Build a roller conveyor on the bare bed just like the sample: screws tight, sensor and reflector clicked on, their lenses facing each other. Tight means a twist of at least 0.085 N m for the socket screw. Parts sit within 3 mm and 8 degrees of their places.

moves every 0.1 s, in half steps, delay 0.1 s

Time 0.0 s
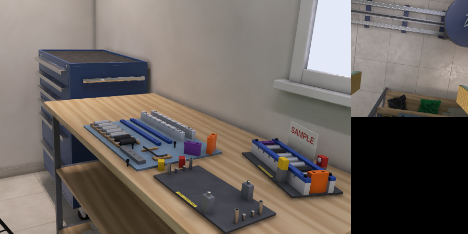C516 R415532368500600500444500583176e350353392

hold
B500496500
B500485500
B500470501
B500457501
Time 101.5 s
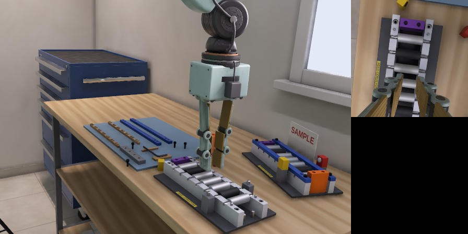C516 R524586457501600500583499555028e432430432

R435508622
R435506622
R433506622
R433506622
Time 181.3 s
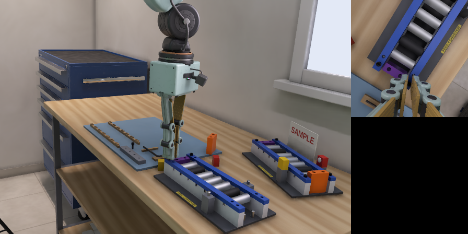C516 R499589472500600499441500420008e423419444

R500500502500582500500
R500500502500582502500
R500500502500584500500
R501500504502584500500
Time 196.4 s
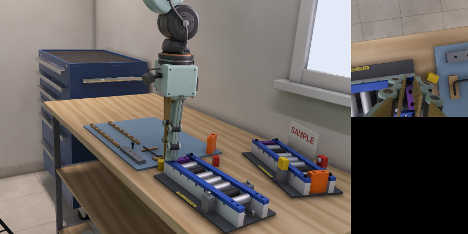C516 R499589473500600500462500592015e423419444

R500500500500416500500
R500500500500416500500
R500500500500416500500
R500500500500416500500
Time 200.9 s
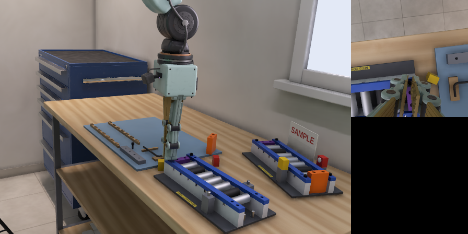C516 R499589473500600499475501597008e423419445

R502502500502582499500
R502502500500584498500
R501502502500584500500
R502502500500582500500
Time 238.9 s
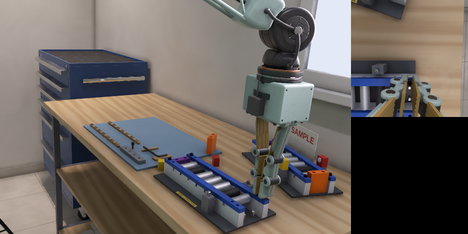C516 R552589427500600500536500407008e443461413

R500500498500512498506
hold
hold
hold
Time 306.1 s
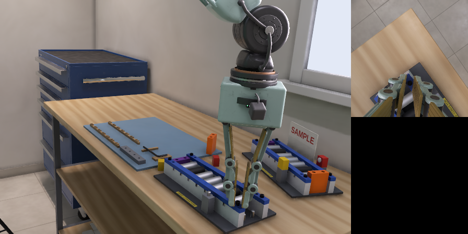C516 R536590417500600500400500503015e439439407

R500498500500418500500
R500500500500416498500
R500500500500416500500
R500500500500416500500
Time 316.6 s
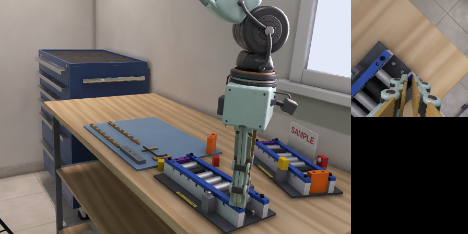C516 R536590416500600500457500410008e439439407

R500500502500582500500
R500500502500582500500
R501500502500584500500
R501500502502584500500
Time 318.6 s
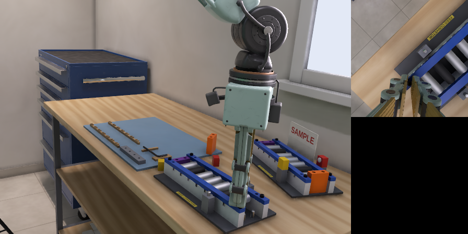C516 R536590417500600499538500592008e439439407

R502502500500582500500
R502502500500582500500
R502502500500584500500
R502502500500584498500
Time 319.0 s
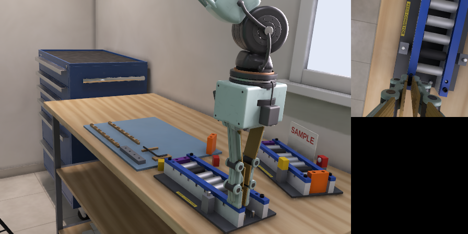C516 R536590417499600499588501547008e439440408

R502502500500582498500
R502502500500582498500
R502502500500582500500
R500502500500584500500
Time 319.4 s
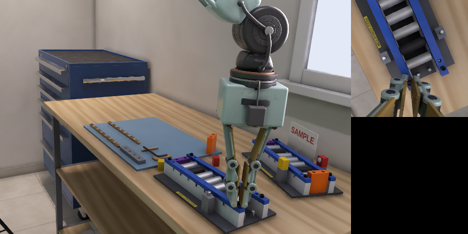C516 R536590417500600499599500487008e439440407

R500502500500584500500
R500502500500582498500
R500502500500582498500
R500502500500584500500
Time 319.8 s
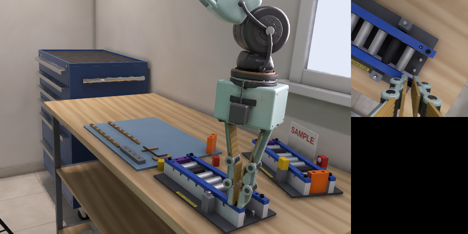C516 R536590417500600500578500438008e439439407

R500502500501580502500
R500502500500558500500
R500502500500534498510
R500502500500514500506
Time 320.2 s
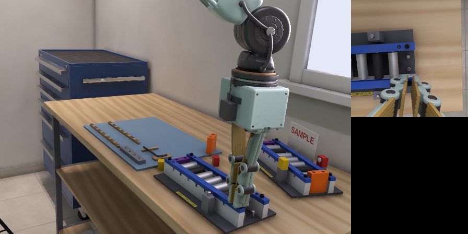C516 R536590417500600500532500405008e439439407

hold
hold
hold
R500498500500500500500
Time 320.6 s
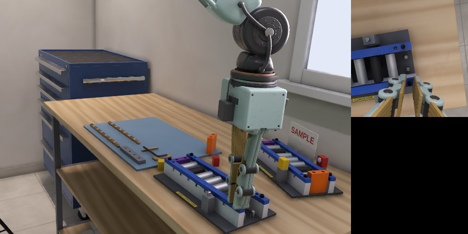C516 R536590417500600500528500404015e439440407

hold
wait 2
R500500500500466500500
R500500500500430500500
R500500502500416500500
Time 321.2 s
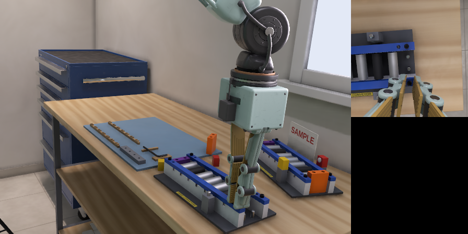C516 R536590416500600500551500414015e439439407

R500500500500416500500
R500500500500416500500
R500500500500416500500
R500500500500416500500
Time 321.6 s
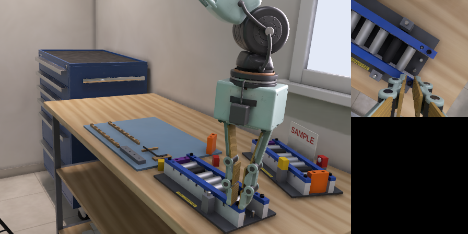C516 R536590417500600500592500460015e439439407

R500500500500416500500
R500500500500416500500
R500500500500416500500
R500500500500416500500
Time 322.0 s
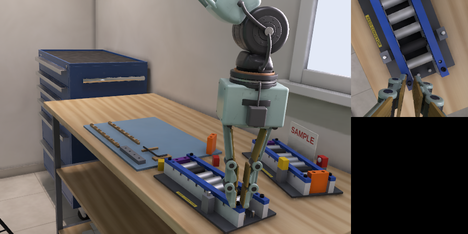C516 R536590417500600500599500513015e439439407

R500500500500416500500
R500500500500416500500
R500500500500416500500
R500500500500416500500
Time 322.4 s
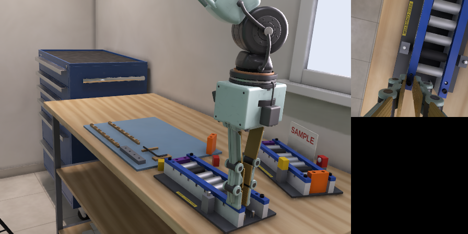C516 R536590417500600500573500569015e439439407

R500500500500416500500
R500500500500416500500
R500500500500418500500
R500500500500420500500
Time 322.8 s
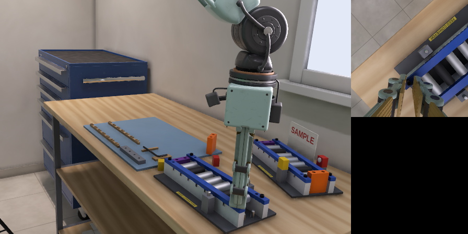C516 R536590417500600500511500599015e439439407

R500500500500420500500
R500500500500420500500
R500500500500418500500
R500500500500418500500
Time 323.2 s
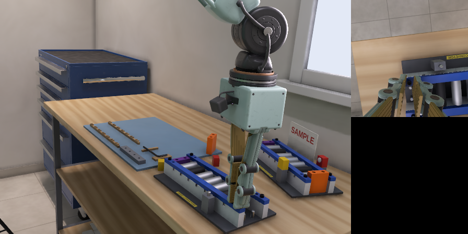C516 R536590417500600500453500588015e439439407

R500500500500420500500
R500500500500420500500
R500500500500418500500
R500500500500418500500
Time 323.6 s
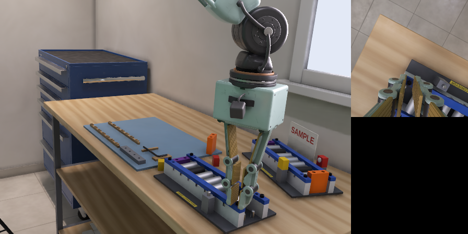C516 R536590417500600500411500546015e439439407

R500500500500420500500
R500500500500420500500
R500500500500420500500
R500500500500418500500
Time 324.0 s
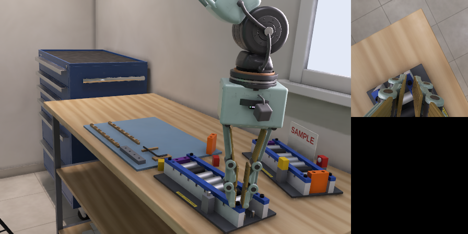C516 R536590417500600500401500489015e439439407

R500500500500416500500
R500500500500416500500
R500502500500416500500
R500500500500416500500
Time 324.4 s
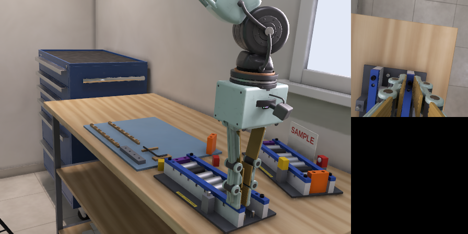C516 R536590417500600500421500439015e439439407

R500500500500416500500
R500500500500416500500
R500500500500418500485
R500500500500442500500
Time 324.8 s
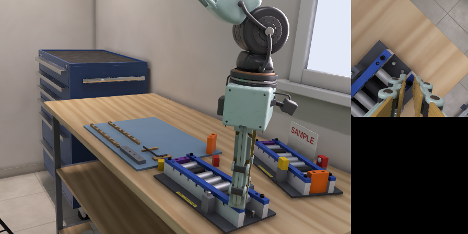C516 R536590417500600500479500402015e439439407

R500500500502474500500
hold
R502500500500502500500
R502500500498526500500
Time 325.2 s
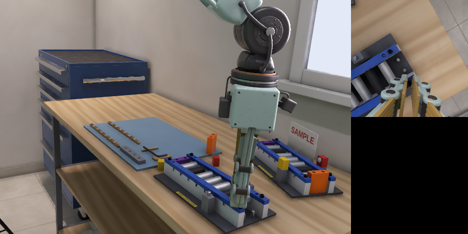C516 R536590416499600500491500400008e439440407

R502500500500558500500
R500500502500580498500
R500502502500584498500
R500502502500584500500
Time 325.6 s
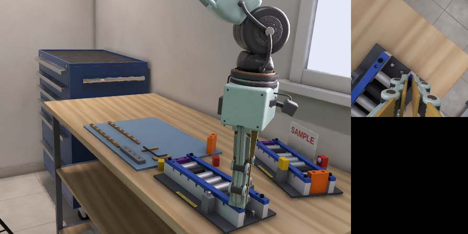C516 R536590416501600500444501417008e439438407

R502502500501584502500
R500502502502584500500
R500502502500584498500
R501502502498584500500
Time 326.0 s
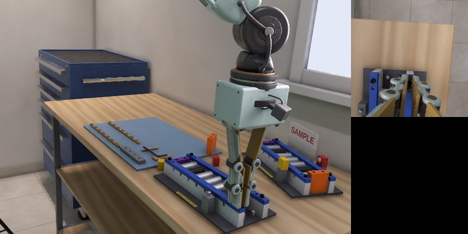C516 R536590416501600501409501458008e439439407

R501502502500584502500
R501502502502584500500
R501502502502584499500
R501502502500584500500
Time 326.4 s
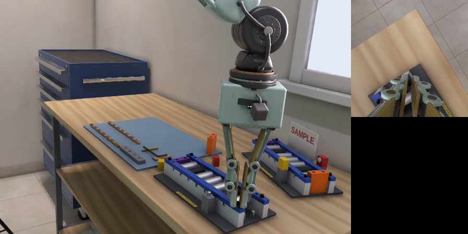C516 R536590416501600500403501526008e439439407

R501502502500584502500
R501502502500584498500
R502502500502584499500
R502502500502584499500
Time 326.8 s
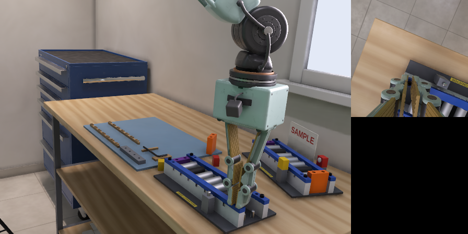C516 R536590416501600500436501577008e439439407

R502502500500584500500
R501502502500584500500
R501502502500584500500
R502502500500584500500
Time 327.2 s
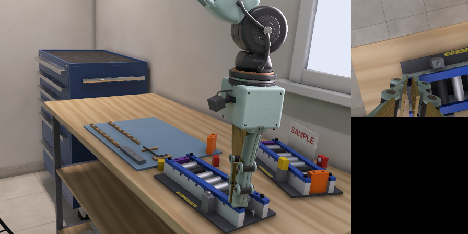C516 R536590417500600499493501600008e439439407

R502502500500584498500
R502502500500584498500
R502502500500584500500
R502502500500584500500
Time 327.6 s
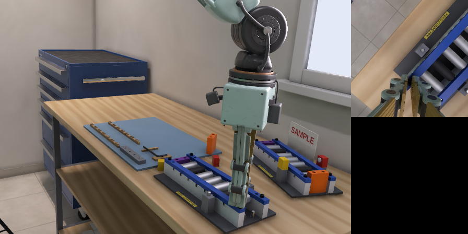C516 R536590417500600499552501585008e439439407

R502502500500582500500
R502502500500582498500
R502502500500584498500
R502502500500584498500
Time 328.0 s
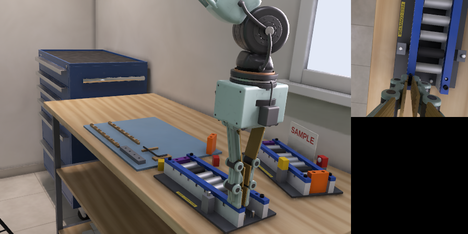C516 R536590417500600499592501540008e439440407

R502502500500584498500
R502502500500584500500
R502502500500584500500
R500502500500584500500
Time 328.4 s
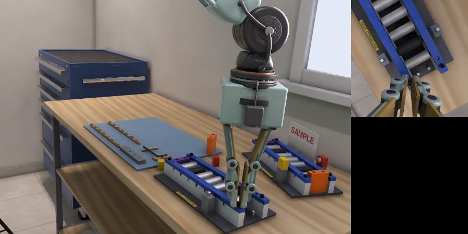C516 R536590417499600499598501479008e439440407

R500502500500582498500
R500502500500582498500
R500502500500584500500
R500502500501584502500
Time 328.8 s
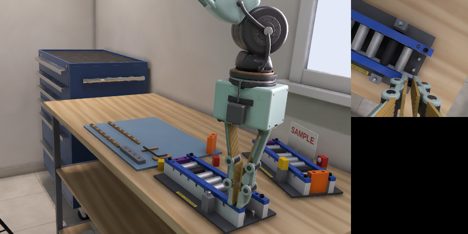C516 R536590417500600500573500432008e439439407

R500502500500580500500
R500502500500558498500
R500502500500532500510
R500502500500514502507
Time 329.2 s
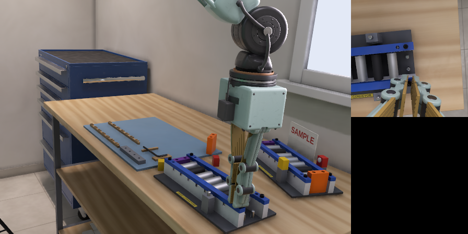C516 R536590417500600500530500405008e439439407

hold
R500502502500500500500
R502500500
hold
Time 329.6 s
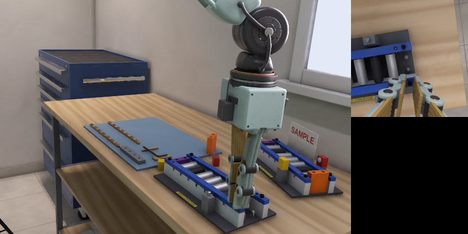C516 R536590417500600500528500404015e439439407

hold
hold
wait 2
R500500500500466500500
R500500500500432500500
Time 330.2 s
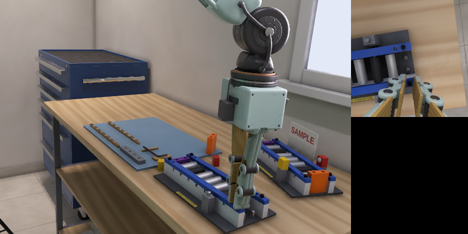C516 R536590417500600500537500407015e439440407

R500500500500416500500
R500500500500416500500
R500500500500418500500
R500500500500418500500
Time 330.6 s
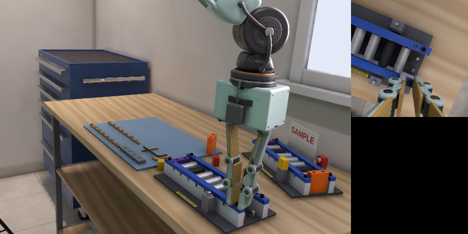C516 R536590417500600500579500439015e439440407

R500500500500416500500
R500500500500416500500
R500500500500418500500
R500500500500418500500
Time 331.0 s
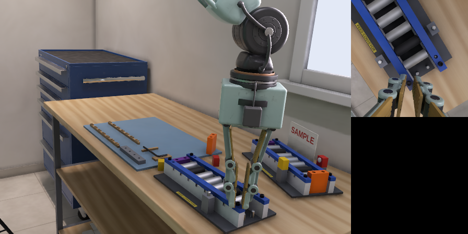C516 R536590417500600500600500496015e439439407

R500500500500418500500
R500500500500416500500
R500500500500416500500
R500500500500418500500
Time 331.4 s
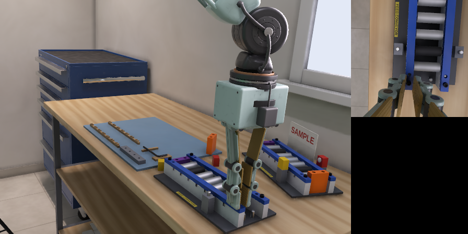C516 R536590417500600500579500561015e439439407

R500500500500418500500
R500500500500418500500
R500500500500418500500
R500500500500418500500
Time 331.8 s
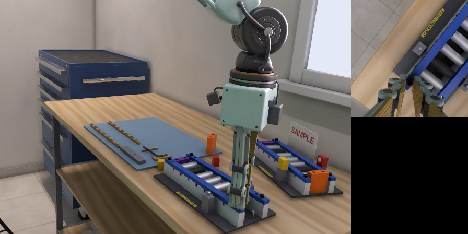C516 R536590417500600500530500595015e439439407

R500500500500416500500
R500500500500416500500
R500500500500418500500
R500500500498418500500
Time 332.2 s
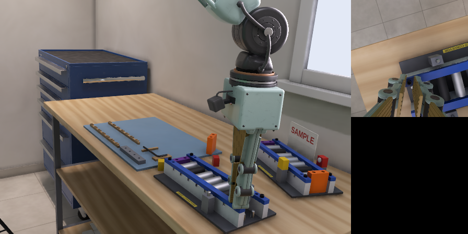C516 R536590417500600500469500595015e439439407

R500500500498418500500
R500500500500418500485
R500500500500442500500
R500500500500474500500
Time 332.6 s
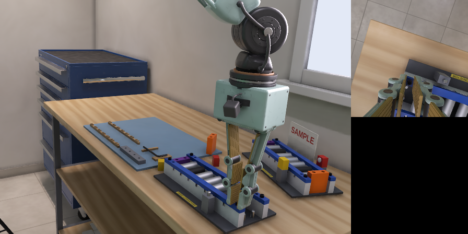C516 R536590417500600500426500567015e439439407

hold
R500500500500502500500
R500500500500526500500
R500500500500558500500
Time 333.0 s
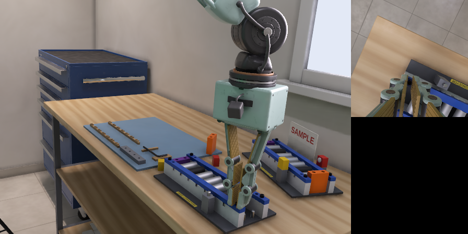C516 R536590417501600500427501568009e439439407

R500500500500578500500
R500500500500582500500
R500500500500580500500
R500500500500580500500
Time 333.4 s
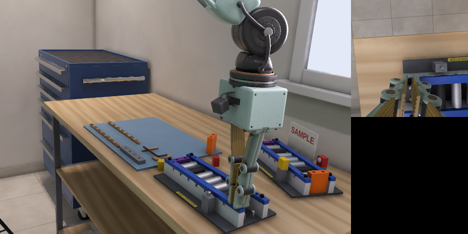C516 R536590417500600499477501597009e439439407

R500500500500582500500
R500500500500582500500
R500500500500580500500
R500498500500580500500
